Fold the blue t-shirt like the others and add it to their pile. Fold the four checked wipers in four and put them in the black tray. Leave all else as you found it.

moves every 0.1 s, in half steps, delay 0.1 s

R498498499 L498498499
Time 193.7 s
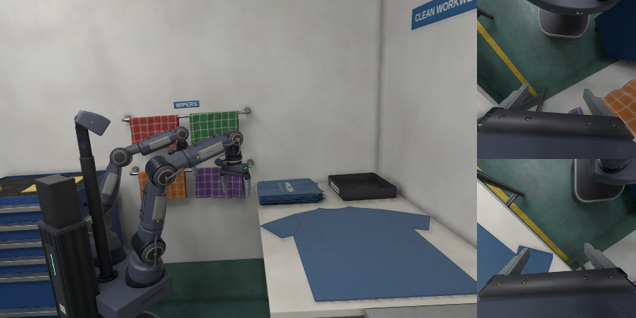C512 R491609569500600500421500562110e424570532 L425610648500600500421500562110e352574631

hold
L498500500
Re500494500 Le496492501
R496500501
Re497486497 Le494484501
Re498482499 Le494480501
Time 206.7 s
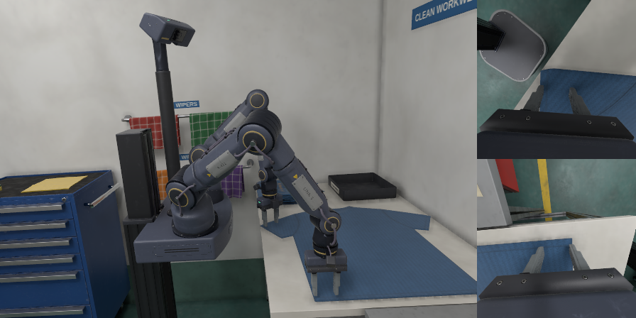C512 R553653459500600500400500502050e511529450 L526653585500600500586500552051e519517594

R498510500 L499510502
R498504500 L498506500
hold
R498504500 L498504500
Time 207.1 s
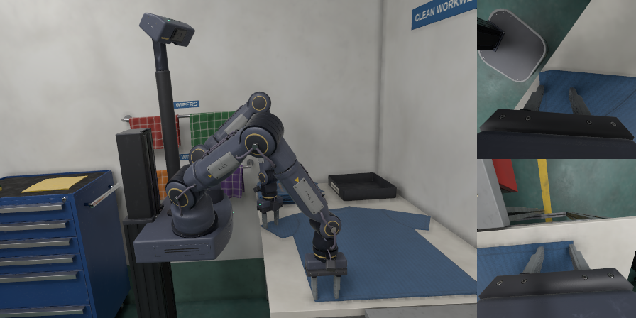C512 R553655459500600500400500502050e512530450 L526655585500600500586500552051e521519592

R499504502500500500500 L498502500
hold
hold
R496502501
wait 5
R499504502500500500493 L500502502500500498493
R500504502 L501504504
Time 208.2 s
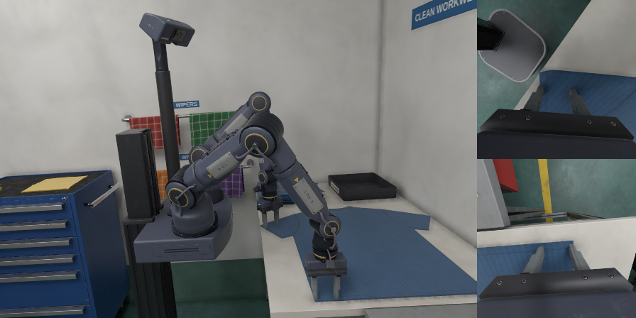C512 R553655459501600500400501502050e512530450 L526655585500600500586500552051e521518592

R502502501500500502490 L503504503500500500490
R504502501500500502490 L505502505500500500493
R504504501500500500490 L505502505500500500490
R502504501500500500490 L503502505
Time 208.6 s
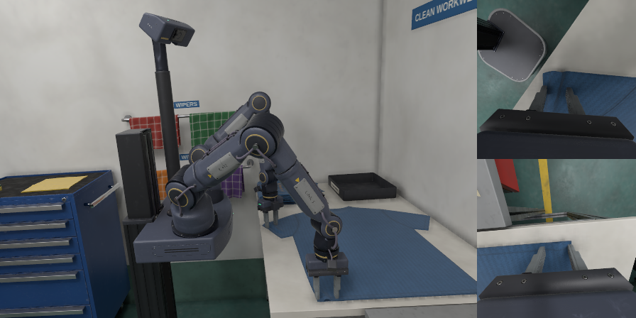C512 R555655459500600500400500502040e512531450 L527655585500600499586500552031e521519595

R502504501500500500490 L503504505502500500494
R504504501500500500490 L503504505
R502504501500500502490 L503502505500500500493
R504504501 L505502505
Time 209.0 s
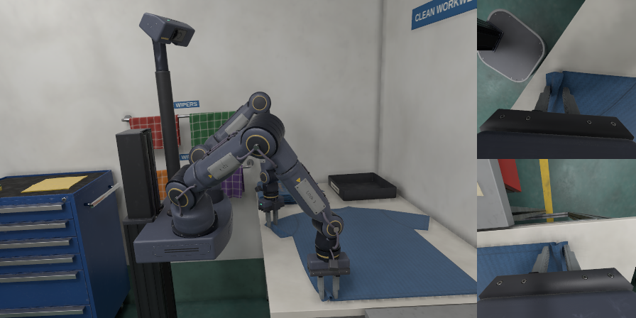C512 R556655459501600500400501502022e513531451 L528655586500600500586500551019e521519596

R502502501500500500492 L505504505500500498494
R502504501500500500500 L505504503
R502504501500500500496 L503502503500500500496
R504504501 L505504505
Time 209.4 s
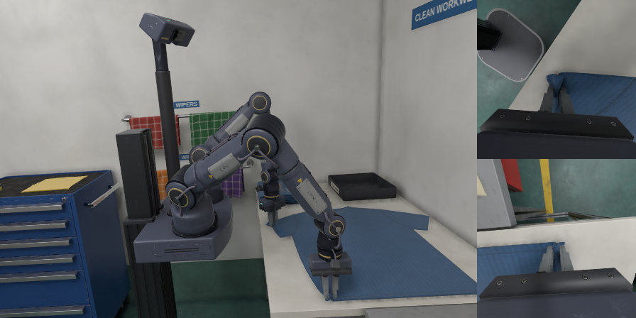C512 R557655459500600500400500502008e513532451 L529655587500600500586500551008e521519597

R504504501 L503504505500500500495
R504502501 L503502505
hold
R500504502
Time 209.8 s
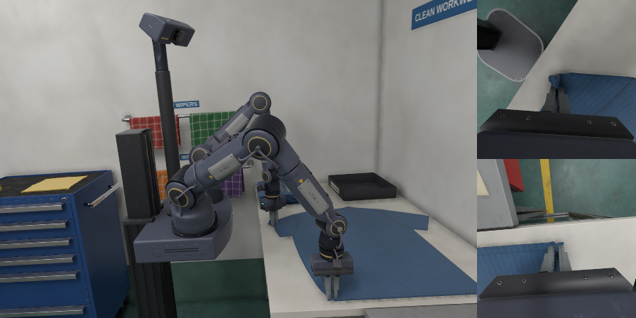C512 R558655459500600500400500502008e513532451 L530655587500600499586500551004e521519599

R499504502500500500495 L500504502
hold
R498502500
L500502502
R498504500
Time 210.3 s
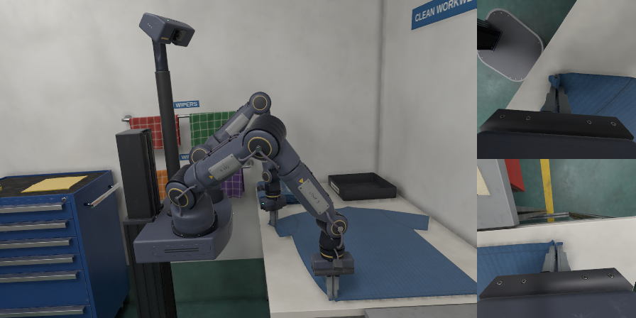C512 R558655459500600499400500502003e514532451 L530655587500600499586500551004e521519599

hold
hold
R498498500500500502500 L502482501500504500500
R499492502 L507462502500510502500
R499486502500500502500 L511452501500512502500
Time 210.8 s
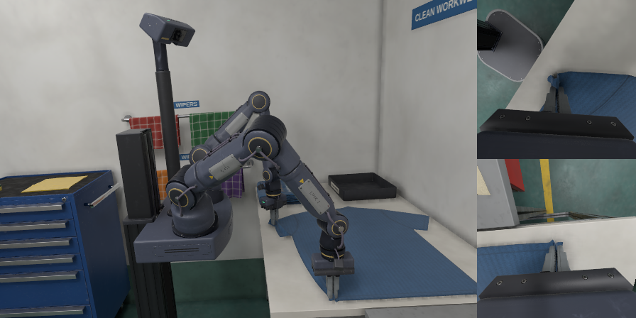C512 R558654459499600500400499502003e513532451 L531651587499600500587501549004e519517603

R500482502501500504500 L513450501500512502500
R502484500 L515454500500512502500
R502486500500500502500 L516458500500512502500
R502486501501500504500 L518460499501512504500
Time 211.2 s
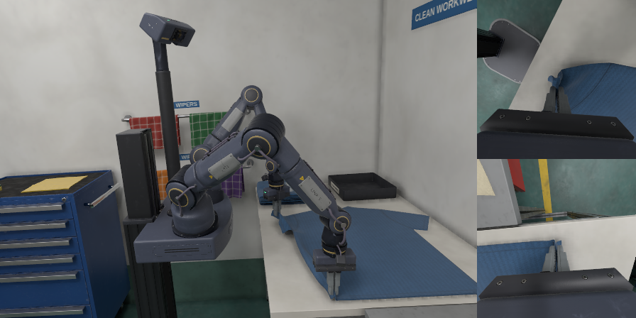C512 R559651459498600500400498502003e512531450 L535641587498600500591502541004e512512612

R504486501 L523458500501512504500
R506488500500500506500 L525460500499512504500
R506486500500500506500 L527462499499512504500
R507488502500500506500 L531464500501512506500
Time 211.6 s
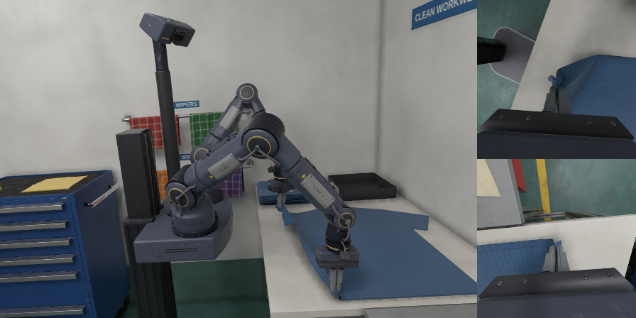C512 R560649459494600501400494502003e513531451 L540634587495600501594504533004e509511616

R508488500 L533466500501514506500
R508490500500500506500 L535470499500514506500
R508490500500500506500 L535474499500512506500
R509490502500500506500 L537474499500512506500
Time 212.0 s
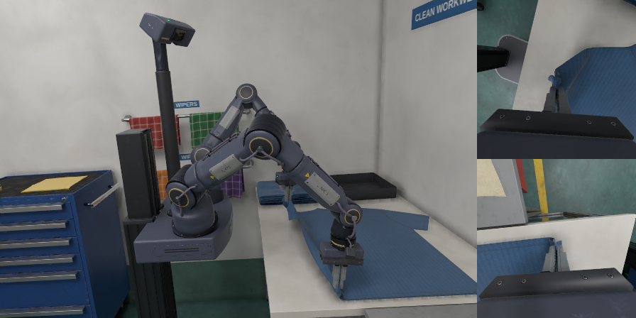C512 R563646459489599500401489502003e514532452 L548626587490599502597509523004e509512618

R511490501502500508500 L539474500501514506500
R513492501500500508500 L541476500501514506500
R512494499500500508500 L541482500501512506500
R513494501500500506500 L541486500500512508500
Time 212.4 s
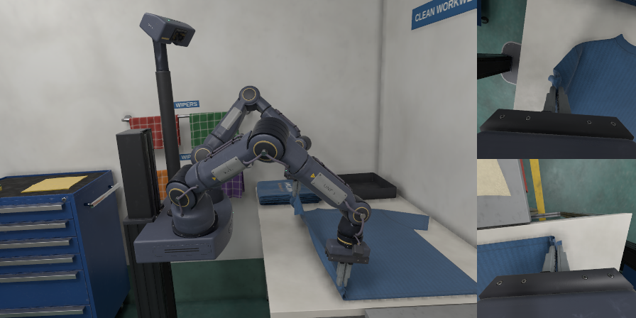C512 R566645459484599501401484502003e517535453 L557621587485599504598514514004e513515617

R511494501500500508500 L541488500500514508500
R510494499500500508500 L543490499500514508500
R512496499500500508500 L543490499502512508500
R513498501500500508500 L543492499502512508500
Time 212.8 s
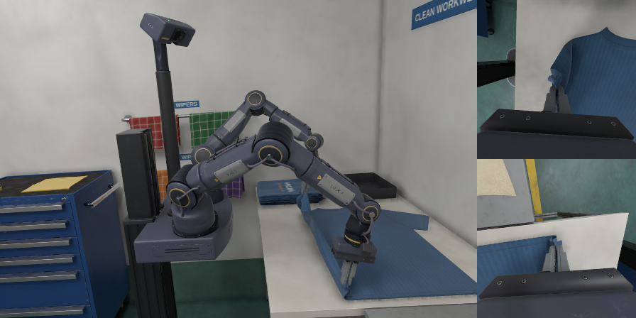C512 R568644459478598501402478502003e519538454 L567619587479598506598521505004e520521615

R513498501500500508500 L541494500502512508500
R506498500500500506500 L525498502
L507500502500504502500
hold
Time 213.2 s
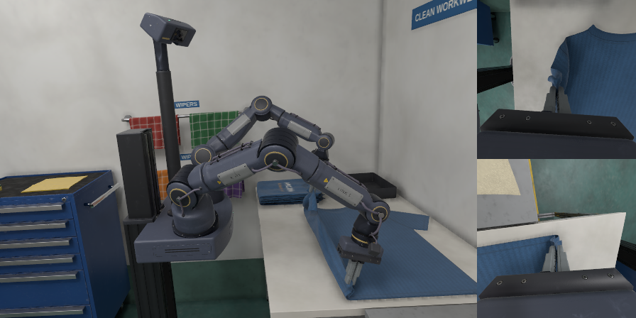C512 R571644459474596501404474502003e522541455 L573619587476597508597524500004e524525613

R498498500 L498498500
hold
hold
hold
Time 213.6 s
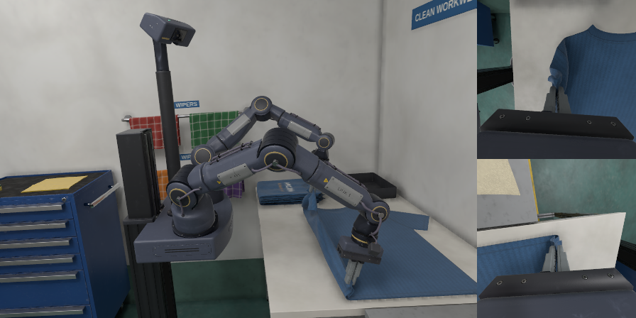C512 R571644459474597501404474502003e522541455 L573619587476597508597524499004e524526612

hold
hold
hold
hold
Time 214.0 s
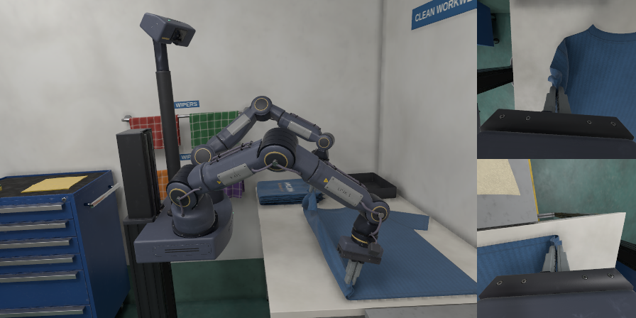C512 R571644459474597501403474502003e522541455 L573619587476597508597524499004e524526612

hold
hold
hold
hold
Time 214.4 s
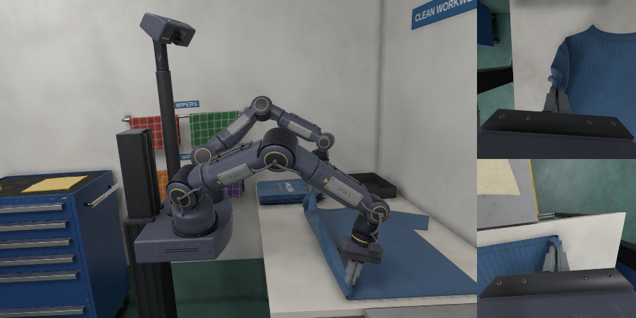C512 R571644459474597501403474502003e522541455 L573619587476597508597524499004e524526612

hold
R496498499 L496498501 B501500500
R494498500 L494498500 B502500500
R492498500 L492500500 B503501500
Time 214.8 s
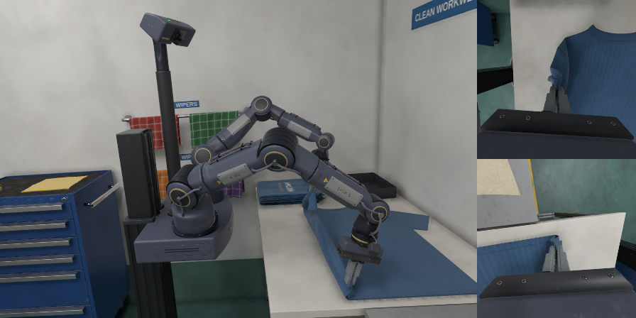C512 R570644459474597501403474502003e522541455 L573618587476597508597524499004e524525613

R488498501 L489500499 B504501500
R485498500 L487498499 B506501500
R485498498 L485498498 B506501500
R485500498 L485500498 B507501500
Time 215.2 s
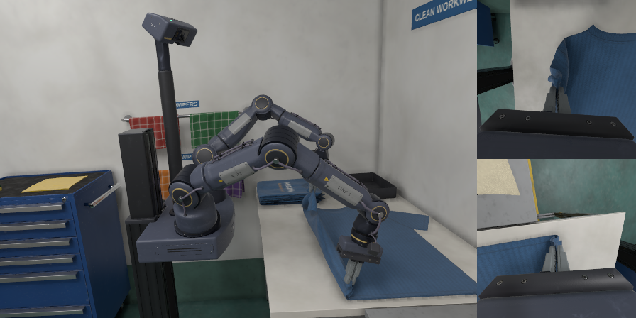C512 R570644459474597501404474502003e523539455 L573619586476597508597524499004e525524613

R481498499 L481498499 B508501500
R481498499 L481498499 B509501500
R479498497 L479498497 B510502500
R477498498 L477498498 B511502500
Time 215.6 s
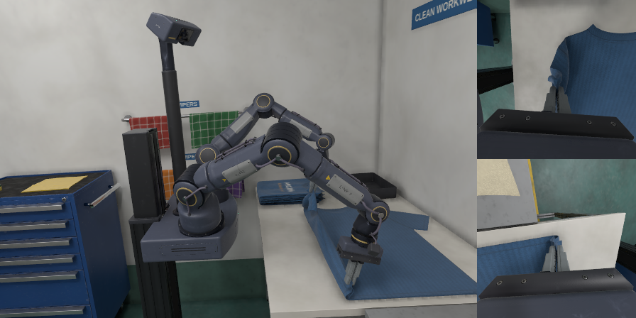C512 R570644459474597501403474502003e524538454 L573619586476597508597524499004e527523614

R475498498 L475498498 B511502500
R472498497 L473498499 B512502500
R472498495 L472500497 B513502500
R472498495 L472498497 B514502501
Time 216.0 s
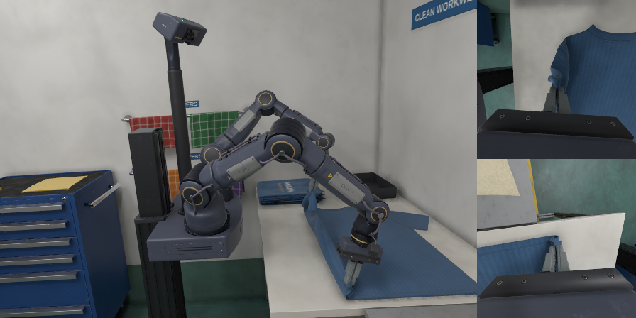C512 R570644458474597501403474502003e527535454 L573618586476597508597524499004e529520616

R470498497 L470498495 B514502501
R468498498 L468498496 B515503500
R466498496 L468498496 B515503500
R466498494 L468500496 B516503500
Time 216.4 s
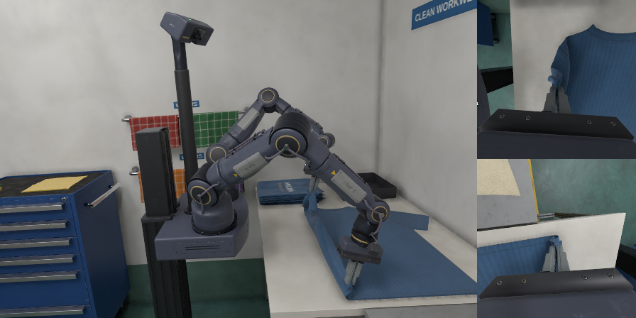C512 R570644459474597501403474502003e531531453 L573618586476597508597524499004e533516618

R464498495 L466500496 B516502500
R466500494 L466498496 B517502500
R466498496 L466498494 B517503501
R464498497 L464498495 B517503500
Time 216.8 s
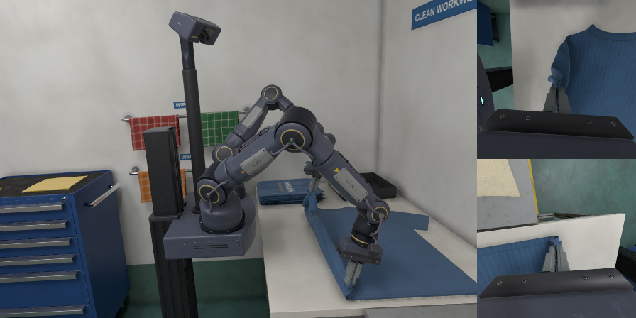C512 R570644458474597501403474502003e535528453 L573618586476597508597524499004e537514619

R464498497500502500500 L464500497 B516503500
R461498493 L464498495 B517503500
R464498495 L466498496 B517503500
R464498497 L466498496 B518503500
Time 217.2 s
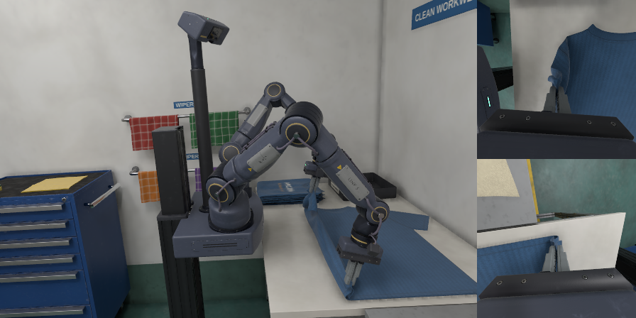C512 R570644458474597501403474502003e538525453 L573619586476597508597524499004e541511620

R464498495 L464498495 B518503501
R466498496 L466500496 B517502501
R464498495 L464500495 B517502500
R466498494 L466498494 B516503500
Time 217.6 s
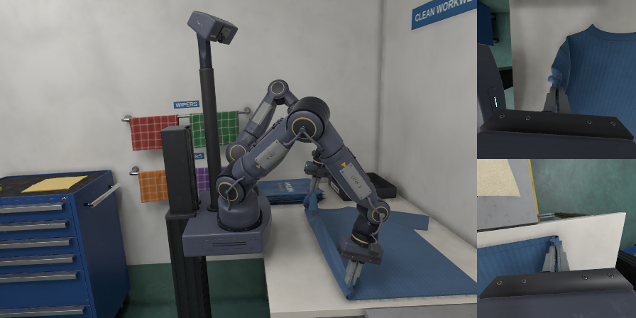C512 R571644458474597501403474502003e542522453 L573619586476597508597524499004e546509622

R466500496 L466498496 B516503500
R467498498 L467498498 B516503500
R468498496 L468500498 B515502500
R468498496 L468500496 B515502500
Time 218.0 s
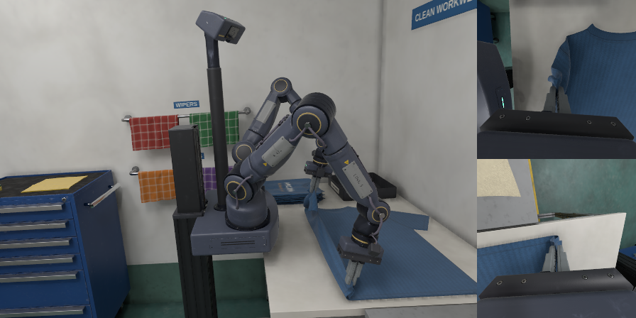C512 R571644458474597501403474502003e545521453 L573618586476597508597524499004e549507622

R468498496 L470498495500502500500 B514502500
R470498497 L472498497 B514503500
R473498499 L473500499 B513502501
R477498498 L475500498 B512502501
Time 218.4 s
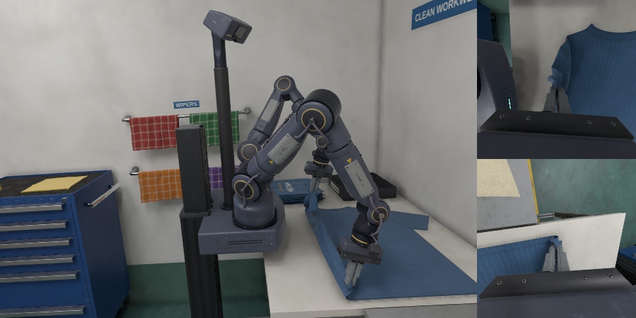C512 R571644458474597501403474502003e549518454 L574619586476597508597524499004e554505623

R476498496 L477498498 B511502500
R477498498 L477498498 B510502500
R479500499 L479498497 B510502500
R481500499 L483500498 B509501500
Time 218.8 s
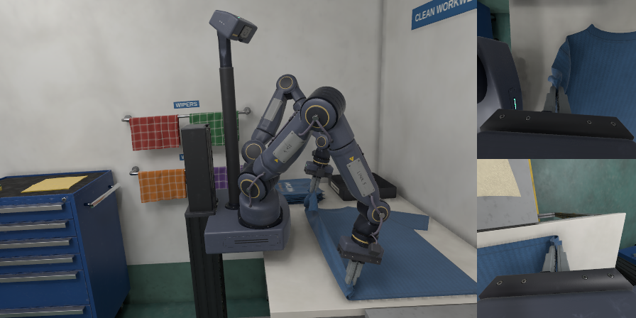C512 R571644458474597501403474502003e551517454 L573618586476597508597524499004e556504624

R481498499 L483500498 B508501500
R485498498 L485498498 B507501500
R487498499 L485498500 B506501500
R487498499 L488500501 B505501500
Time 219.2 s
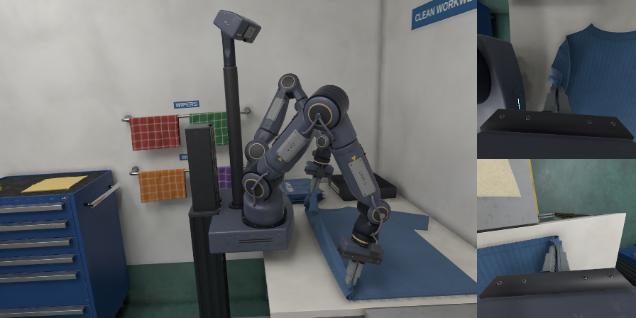C512 R571644458474597501403474502003e553516454 L574618586476597508597524499004e558503624

R490498501 L490500501 B504501500
R492498500 L492498500
B502500500
hold
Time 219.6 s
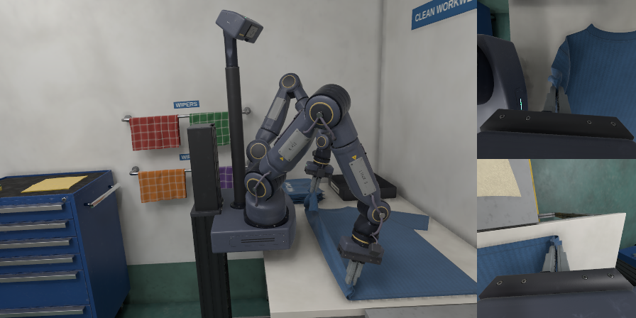C512 R571644458474597501403474502003e554516454 L574618586476597508597524499004e559503624

R498500500
hold
hold
hold
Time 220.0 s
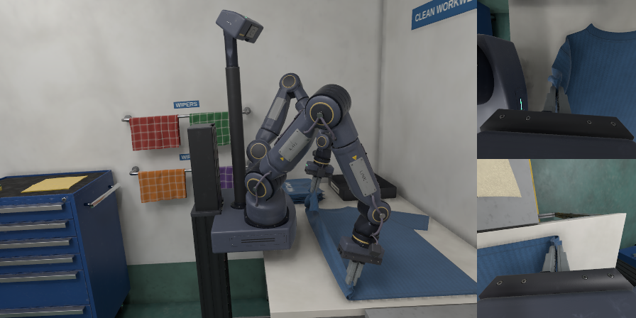C512 R571644458474597501403474502003e554516454 L574618586476597508597524499004e559503624

hold
hold
hold
hold
hold
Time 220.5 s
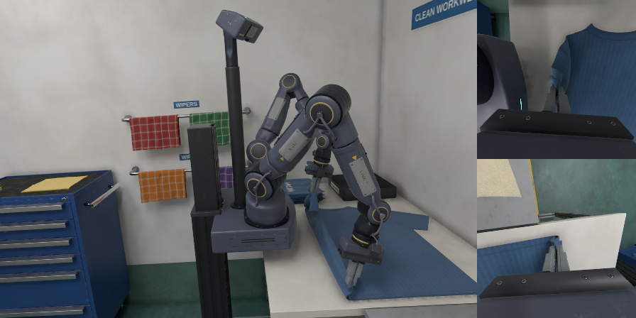C512 R571644458474597501403474502003e554516454 L574618586476597508597524499004e559503624

hold
L500500502
R505498503499500504500 L517500502499506504500
R509498504500500508500 L533502502501510510500
R514498505501500510500 L542504504501512512500
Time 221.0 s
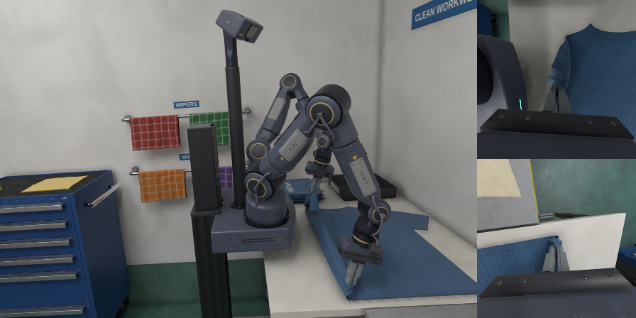C512 R572644458472596501404472502003e555517454 L576618586474596509596526496004e563505624

R514498505501500510500 L542506504501514510500
R511498503499500511500 L540508502501514510500
R509498502499500511500 L539508500502512510500
R511500501501498512500 L541512500502512510500
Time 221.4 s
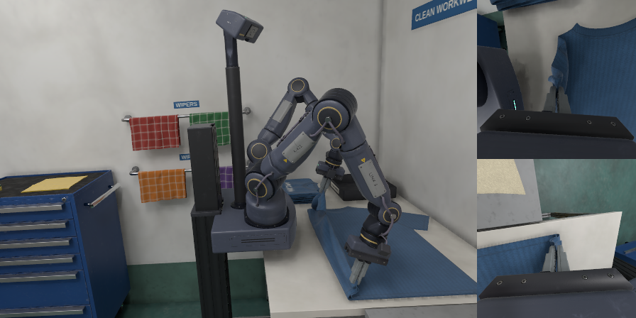C512 R575644459465594501406465502003e560520455 L586620586467593512593535488004e572511622

R511502501501498512500 L539514500502512510500
R510504499501500510500 L537518501502512510500
R510506499499500511500 L537520501502512510500
R509506502499500511500 L535520501501512510500
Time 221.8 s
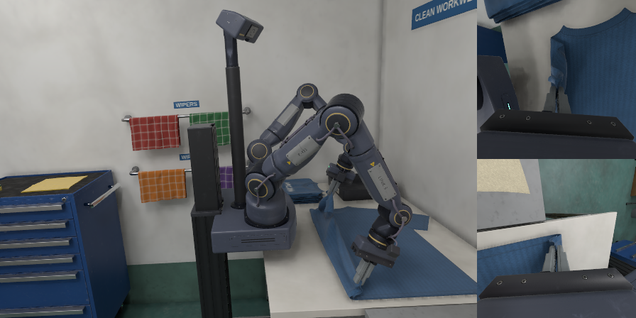C512 R577645459457590501410457502003e565524455 L595624586461590517589542480004e580519619

R509504502501500510500 L533522500501512512500
R508504500501500512500 L533524500503512512500
R508506500501500512500 L531526500503512512500
R506506500499500513500 L531528500503512512500
